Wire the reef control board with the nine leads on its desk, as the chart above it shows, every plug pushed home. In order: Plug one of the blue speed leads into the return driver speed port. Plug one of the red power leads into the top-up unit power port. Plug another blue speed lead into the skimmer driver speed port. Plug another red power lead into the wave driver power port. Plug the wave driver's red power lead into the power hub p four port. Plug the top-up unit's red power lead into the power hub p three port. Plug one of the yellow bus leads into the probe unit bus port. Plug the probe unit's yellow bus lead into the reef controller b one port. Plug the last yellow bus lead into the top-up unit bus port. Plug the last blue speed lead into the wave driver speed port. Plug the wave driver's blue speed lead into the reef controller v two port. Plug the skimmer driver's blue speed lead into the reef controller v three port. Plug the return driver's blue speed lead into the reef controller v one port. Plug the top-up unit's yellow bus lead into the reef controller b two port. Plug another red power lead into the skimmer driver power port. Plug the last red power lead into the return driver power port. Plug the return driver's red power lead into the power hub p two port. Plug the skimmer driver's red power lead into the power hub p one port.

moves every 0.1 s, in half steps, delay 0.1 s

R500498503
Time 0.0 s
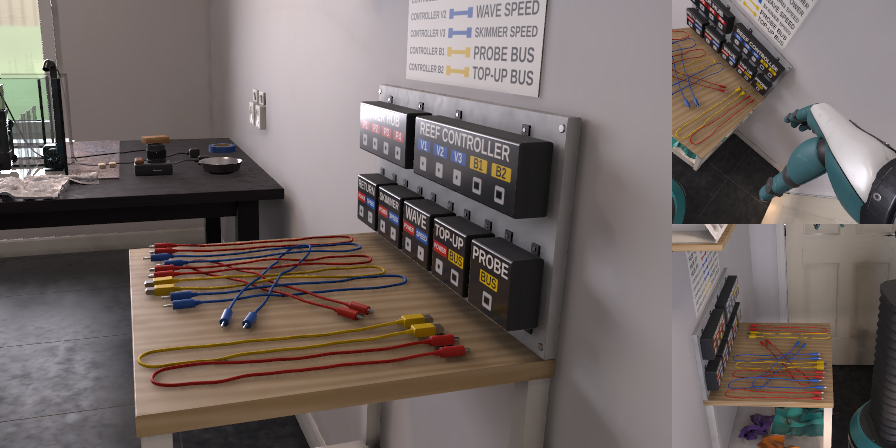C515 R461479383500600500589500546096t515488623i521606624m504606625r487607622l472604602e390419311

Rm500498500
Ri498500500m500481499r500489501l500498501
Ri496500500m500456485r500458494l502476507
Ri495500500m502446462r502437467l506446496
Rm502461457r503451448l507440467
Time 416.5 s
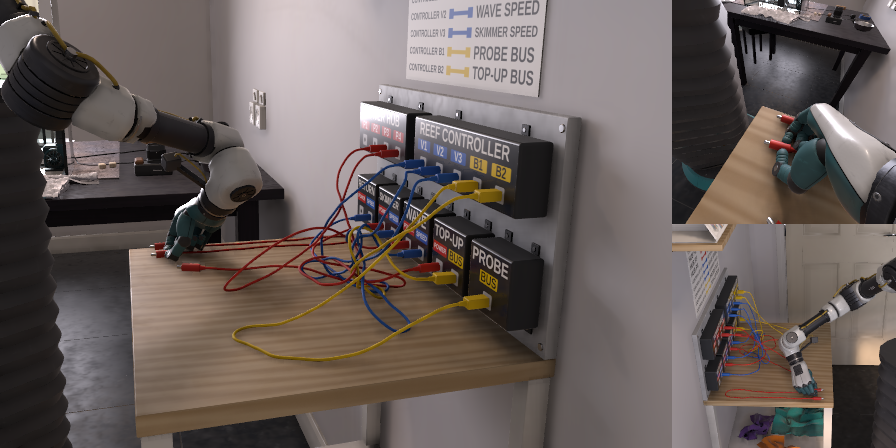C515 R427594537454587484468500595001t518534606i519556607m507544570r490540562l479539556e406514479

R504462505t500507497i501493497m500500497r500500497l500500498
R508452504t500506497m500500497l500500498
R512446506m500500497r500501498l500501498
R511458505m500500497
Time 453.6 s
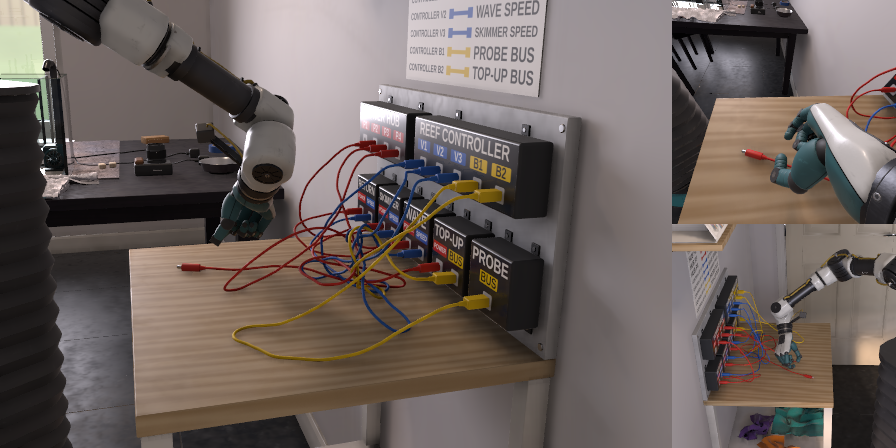C515 R453581518451587505512502599012t517528607i517566608m506543574r490540566l479539559e420487474

hold
hold
hold
hold
hold
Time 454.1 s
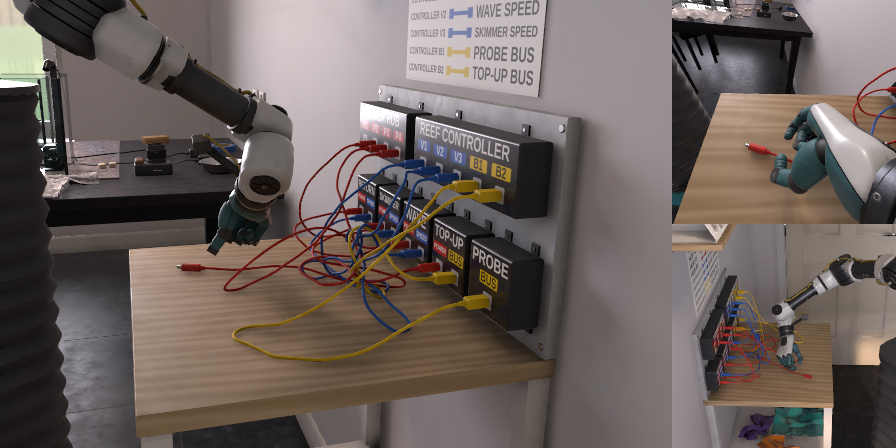C515 R452583518451587505510500600012t517528607i517566608m506543574r490540566l479539559e418491474

R498496504
hold
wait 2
R468512504499500498500
R444530504499502498500
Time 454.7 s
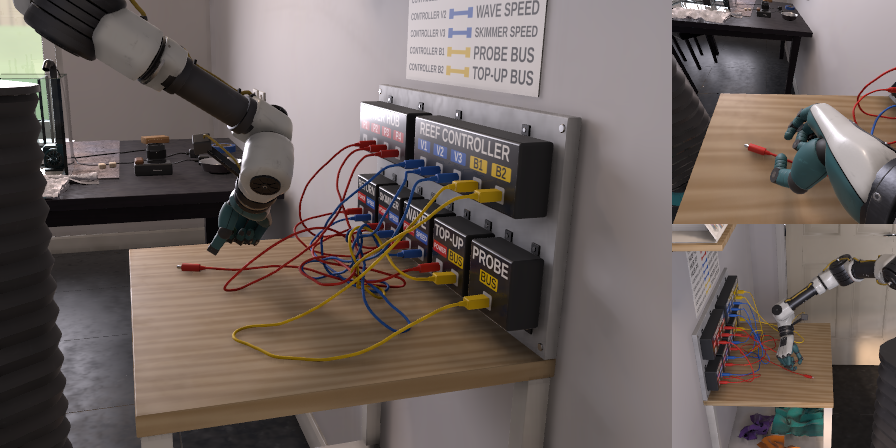C515 R452584518451587505510500600012t517528607i517566608m506543574r490540566l479539559e418491474

R444538504499502498500
R465534503
R482526503
R492520503
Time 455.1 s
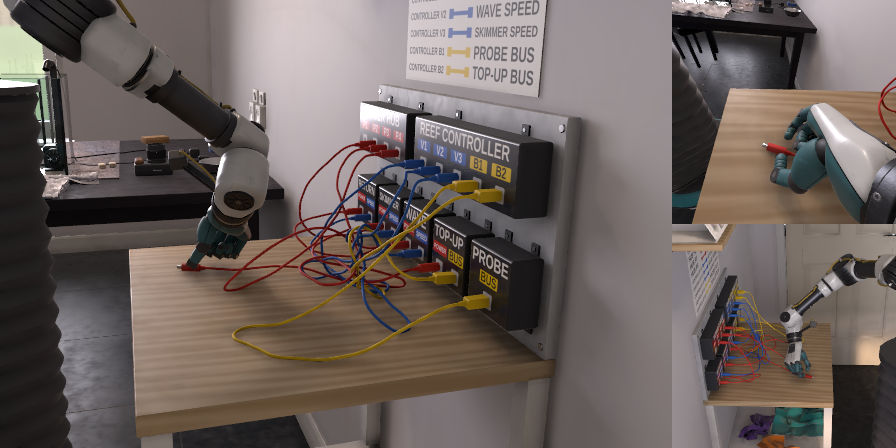C515 R444590518452588505510500599012t517528607i517566608m506543574r490540566l479539559e415493471

R498512501
R500506500
R500502503
hold
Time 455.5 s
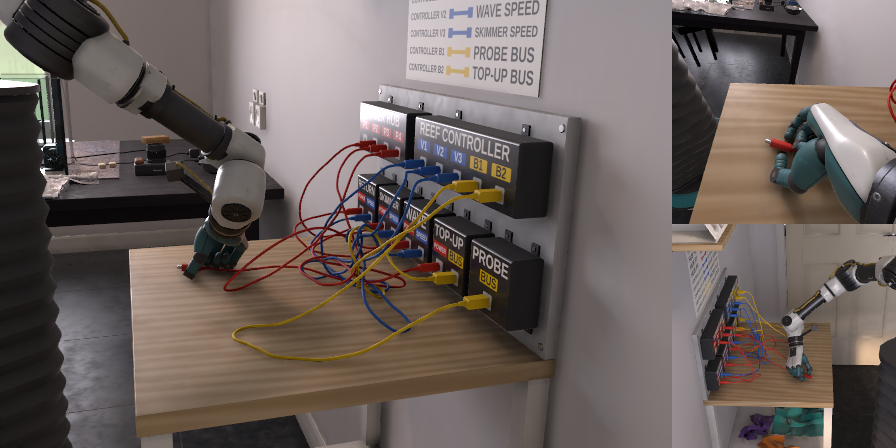C515 R443594518452588505510500599012t518528606i517566608m506543574r490540566l479539559e413497472

hold
R498500501t500505500i501495500
hold
Ri500495500
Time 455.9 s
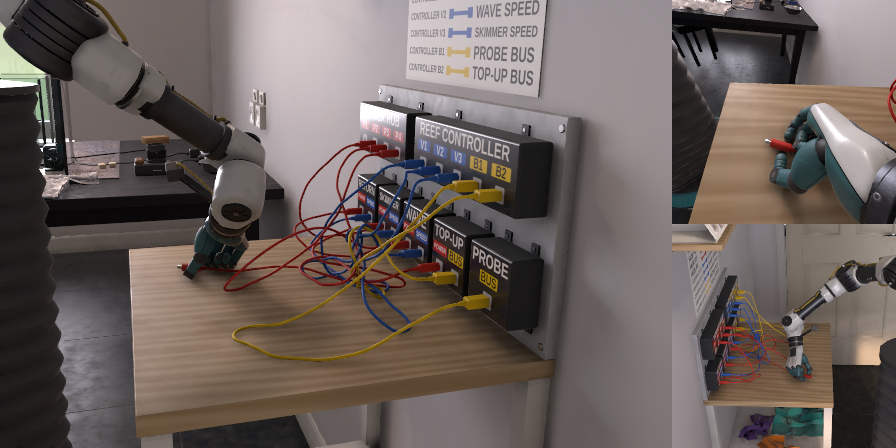C515 R443594519452588505510500599011t518528606i518565608m506543574r490540566l479539559e413498472

Ri500495500
Rt499502500
Rt499502500i500496500
Rt499503500i500496500
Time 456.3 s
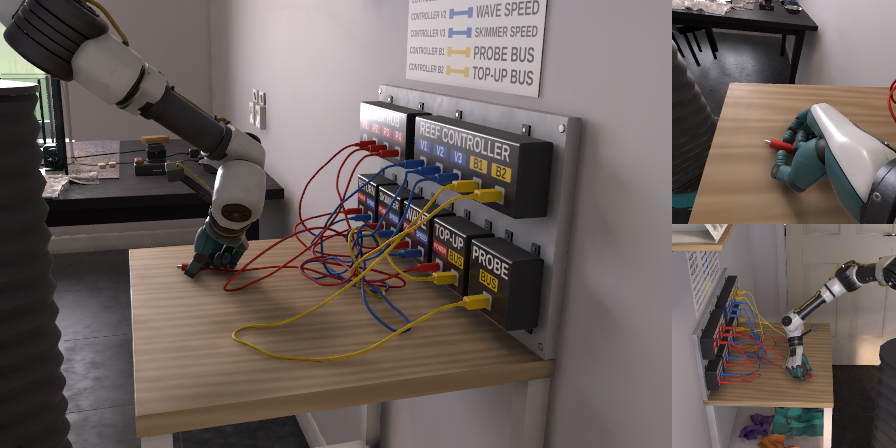C515 R443594519452588505510500599004t518532606i518560607m506543574r490540566l479539559e413498472

Rt499502499i500498499
Rt500508496i501492496m500500498r500500498l500500498
Rt501514493i503487493m500500497r500500497
R498496501t501515492i503486492m500500497r500500497l501500497
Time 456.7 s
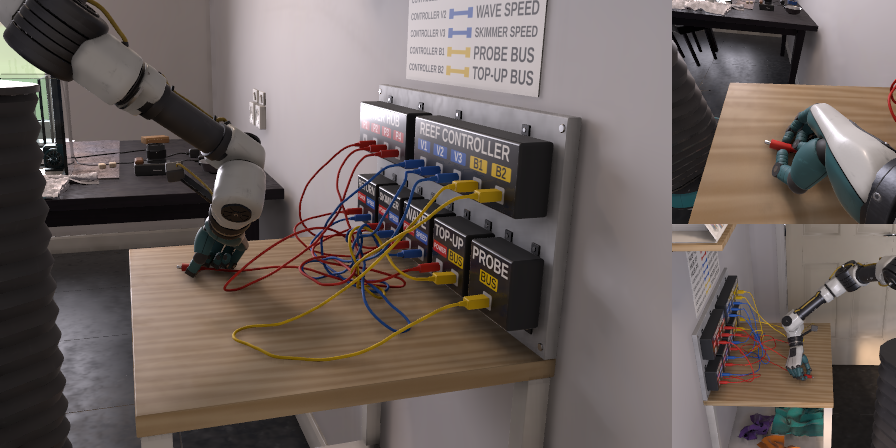C515 R443594519452588505510500599001t518534606i519557607m506543574r490540566l479539559e413498472

R498488501m500500497r500500497
R498476501t501513493i502488493m500500497r500500497l501501498
R501464502t500508496i501492496m500500497r500500497l500500498
R504458502t500506497i500494497m500500497r500500497l500500498
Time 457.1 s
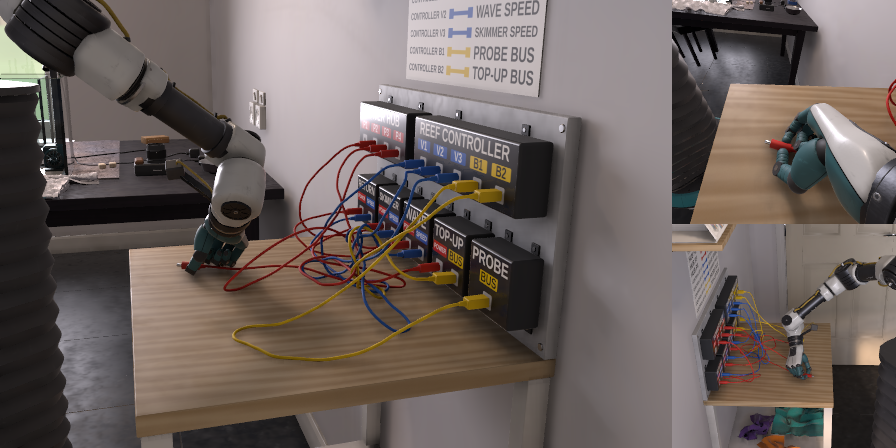C515 R443593518452588505511500599000t518535606i520557607m506543569r490540562l479540555e414495471

R508448501m500500497l500500498
R513446501m500500497r500501497l500501498
R508460501m500500497l500501498
hold
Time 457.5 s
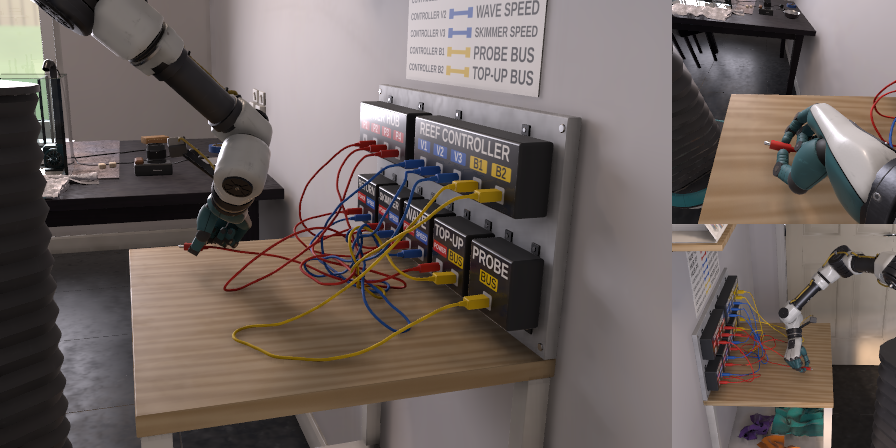C515 R445584518452588505510500599001t517534606i519557607m506543565r490540558l479540553e421481473

Rm500501499r500501499l500501499
hold
hold
R515484514494506505500m500501499r499501499
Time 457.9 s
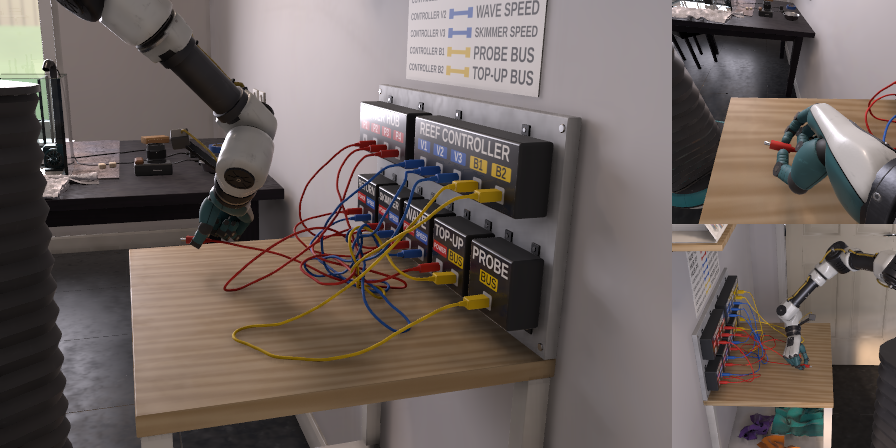C515 R445582518452588505510500599001t517534606i519557607m506544563r490542557l478541551e422479474

R533472528486514508500
R548462542478522511500
R555456549472528513500
R557456550469532512500
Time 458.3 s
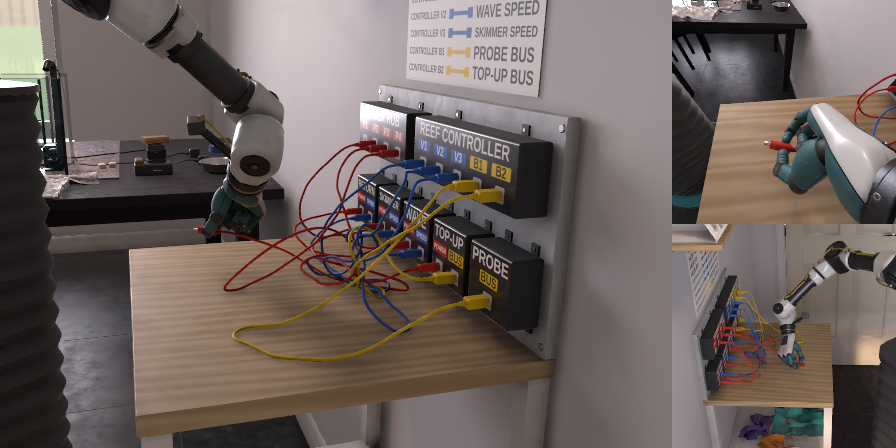C515 R451578523448585502519509598001t517534606i519557607m506545562r490542556l478541551e423478475

R550460548465536510500
R537470544463540510500t501508496i501493497
R529476546460542507500
R520480545460546502500
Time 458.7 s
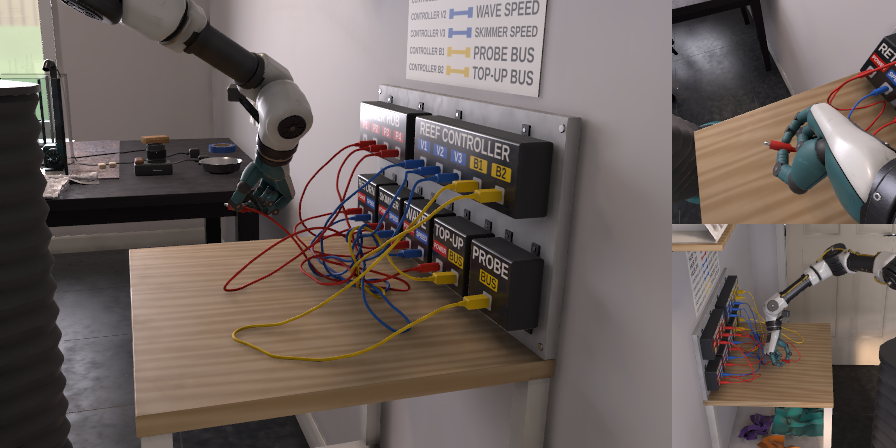C515 R461571532441580496539533586001t517534606i519557607m506545562r489542556l478541551e424481477

R519480546459552495500
R522474543463558490500t501509495i501492495
R527466544465562486500t501511494i501490494
R532458541469566481500t502512494i502489494
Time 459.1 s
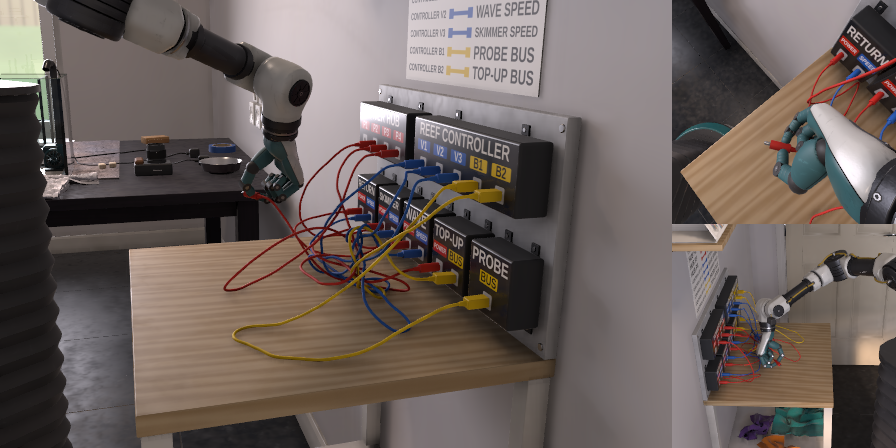C515 R465567539439579495561551561001t517534606i519557608m506545562r489542556l478541551e423486477

R536452538475570476500t502514493i503488493
R532450531479570471500t502515492i501486492
R527452527482568466500t503515491
R519458523487566462500
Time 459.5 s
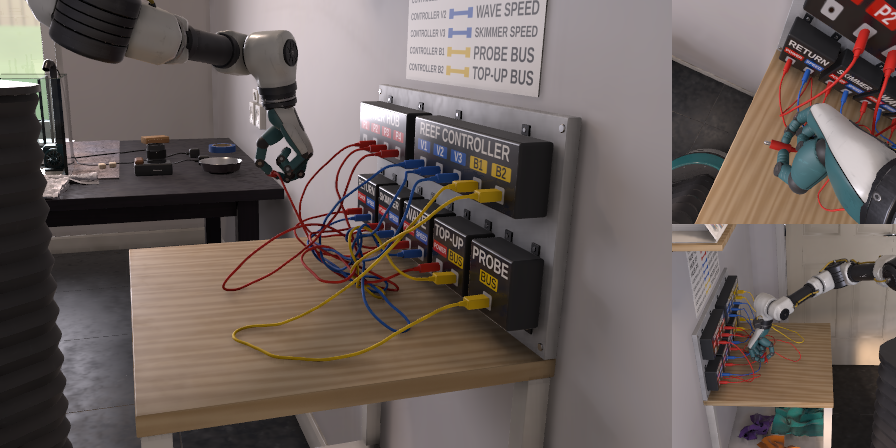C515 R473558548453588506588546510001t517535606i519556607m506545562r489542556l478541551e422494480

R511460522492566459500
R506464518498566457500
R503466515501564457500
R505470511503566460500
